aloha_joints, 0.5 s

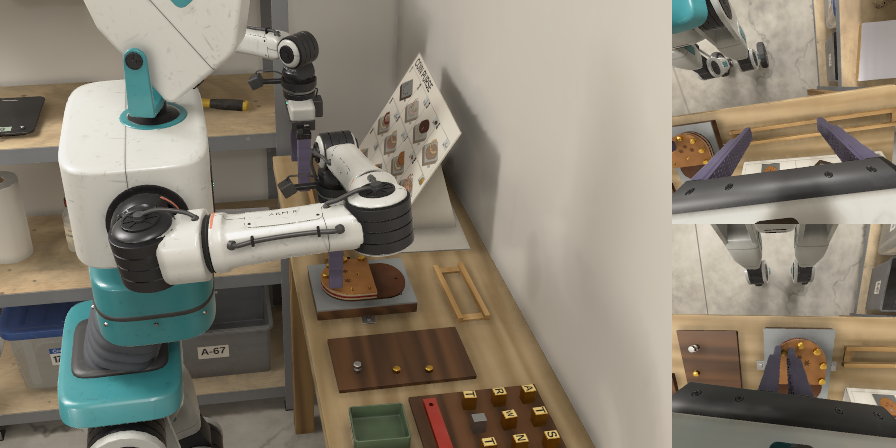R joints 98 11 -99 106 -85 81 -76, 357 14 63, 0 0 -100, 18 98 0, 12. L joints 109 75 -99 127 100 -95 49, 344 315 127, 0 0 -100, 5 100 0, 120. Torso joints 384. Base. Camera 102 -1215 957, 17 83 -53, 98 -20 0
[1.905, 1.316, -1.727, 2.212, 1.740, -1.654, 0.847, 0.94, 1.704, 0.199, -1.724, 1.849, -1.480, 1.417, -1.326, 0.09, 0.384, 0.000, 0.000, 0.000]

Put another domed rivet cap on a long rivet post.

[1.905, 1.315, -1.727, 2.212, 1.740, -1.654, 0.847, 0.94, 1.692, 0.197, -1.734, 1.848, -1.494, 1.407, -1.325, 0.21, 0.384, 0.000, 0.000, 0.000]
